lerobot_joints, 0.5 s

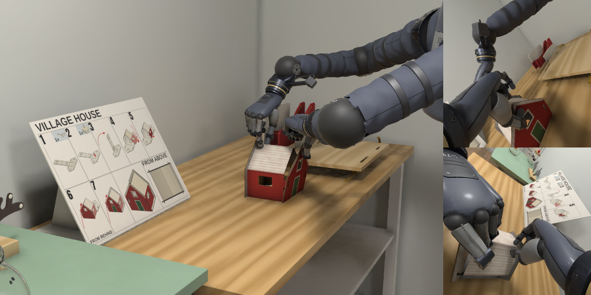R joints 53 60 -63 110 73 -53 -3, 510 -207 140, 1 0 -100, 67 74 1, 3, tips 15 34 124, 16 59 125, 6 44 67, -10 42 60, -21 41 55. L joints 64 18 -99 106 -2 -25 69, 414 -187 138, 20 -52 -83, -30 77 -56, 33, tips 15 -14 109, 16 -80 111, 6 -44 74, -10 -40 66, -21 -39 60. Torso joints 679. Base. Camera 481 1485 520, 8 -97 -23, -100 -9 0
{"right_j1.pos": 52.5, "right_j2.pos": 60.2, "right_j3.pos": -62.5, "right_j4.pos": 109.9, "right_j5.pos": 73.1, "right_j6.pos": -52.9, "right_j7.pos": -3.2, "right_grip.pos": 3, "right_thumb_x.pos": 14.6, "right_thumb_y.pos": 33.9, "right_thumb_z.pos": 124.2, "right_index_x.pos": 16.1, "right_index_y.pos": 58.8, "right_index_z.pos": 124.9, "right_middle_x.pos": 6.1, "right_middle_y.pos": 44.2, "right_middle_z.pos": 67.0, "right_ring_x.pos": -9.9, "right_ring_y.pos": 41.6, "right_ring_z.pos": 59.8, "right_little_x.pos": -21.5, "right_little_y.pos": 40.6, "right_little_z.pos": 54.6, "left_j1.pos": 63.9, "left_j2.pos": 17.6, "left_j3.pos": -99.2, "left_j4.pos": 106.2, "left_j5.pos": -1.7, "left_j6.pos": -25.3, "left_j7.pos": 68.7, "left_grip.pos": 35, "left_thumb_x.pos": 15.5, "left_thumb_y.pos": -13.6, "left_thumb_z.pos": 109.3, "left_index_x.pos": 15.6, "left_index_y.pos": -80.0, "left_index_z.pos": 110.7, "left_middle_x.pos": 6.4, "left_middle_y.pos": -43.5, "left_middle_z.pos": 73.8, "left_ring_x.pos": -9.6, "left_ring_y.pos": -40.3, "left_ring_z.pos": 66.3, "left_little_x.pos": -21.4, "left_little_y.pos": -39.0, "left_little_z.pos": 59.6, "t1.pos": 679.5, "forward.pos": 0.0, "left.pos": 0.0, "turn_left.pos": 0.0}

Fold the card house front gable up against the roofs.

{"right_j1.pos": 52.3, "right_j2.pos": 60.0, "right_j3.pos": -62.8, "right_j4.pos": 109.4, "right_j5.pos": 73.2, "right_j6.pos": -52.9, "right_j7.pos": -3.5, "right_grip.pos": 0, "right_thumb_x.pos": 15.4, "right_thumb_y.pos": 39.8, "right_thumb_z.pos": 122.8, "right_index_x.pos": 16.0, "right_index_y.pos": 54.7, "right_index_z.pos": 124.0, "right_middle_x.pos": 6.0, "right_middle_y.pos": 44.1, "right_middle_z.pos": 65.8, "right_ring_x.pos": -10.1, "right_ring_y.pos": 42.1, "right_ring_z.pos": 59.1, "right_little_x.pos": -21.6, "right_little_y.pos": 40.6, "right_little_z.pos": 53.6, "left_j1.pos": 62.8, "left_j2.pos": 16.4, "left_j3.pos": -97.3, "left_j4.pos": 101.4, "left_j5.pos": -2.9, "left_j6.pos": -21.1, "left_j7.pos": 68.6, "left_grip.pos": 34, "left_thumb_x.pos": 14.3, "left_thumb_y.pos": -14.0, "left_thumb_z.pos": 108.8, "left_index_x.pos": 15.7, "left_index_y.pos": -80.2, "left_index_z.pos": 110.8, "left_middle_x.pos": 6.5, "left_middle_y.pos": -43.5, "left_middle_z.pos": 73.5, "left_ring_x.pos": -9.6, "left_ring_y.pos": -40.3, "left_ring_z.pos": 66.5, "left_little_x.pos": -21.0, "left_little_y.pos": -39.2, "left_little_z.pos": 58.8, "t1.pos": 679.1, "forward.pos": 0.2, "left.pos": 0.0, "turn_left.pos": 0.0}
